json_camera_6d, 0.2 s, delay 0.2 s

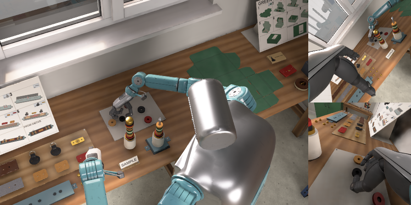R -160 77 1838, 4 84 54, -98 15 -16, 22, tips 16 22 107, 17 73 107, 6 44 74. L -201 237 1306, -5 59 81, 22 79 -57, 96, tips 15 12 123, 21 -106 124, 4 -106 125. Base. Camera 1558, 4 -59 -81
{"right": {"position": [-0.160, 0.077, 1.838], "rotation": [0.214, 0.524, -0.824, -0.976, 0.149, -0.159], "gripper": 0.022, "thumb": [0.016, 0.022, 0.107], "index": [0.017, 0.073, 0.107], "middle": [0.006, 0.044, 0.074]}, "left": {"position": [-0.201, 0.237, 1.306], "rotation": [0.974, -0.154, 0.168, 0.224, 0.794, -0.566], "gripper": 0.096, "thumb": [0.015, 0.012, 0.123], "index": [0.021, -0.106, 0.124], "middle": [0.004, -0.106, 0.125]}, "base": [0.000, 0.000, 0.000]}

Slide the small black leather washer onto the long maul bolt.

{"right": {"position": [-0.161, 0.086, 1.851], "rotation": [0.213, 0.530, -0.821, -0.976, 0.145, -0.160], "gripper": 0.022, "thumb": [0.016, 0.022, 0.107], "index": [0.017, 0.073, 0.108], "middle": [0.006, 0.044, 0.074]}, "left": {"position": [-0.201, 0.236, 1.306], "rotation": [0.974, -0.155, 0.168, 0.224, 0.794, -0.566], "gripper": 0.096, "thumb": [0.015, 0.012, 0.123], "index": [0.021, -0.106, 0.124], "middle": [0.004, -0.106, 0.125]}, "base": [0.000, 0.000, 0.000]}
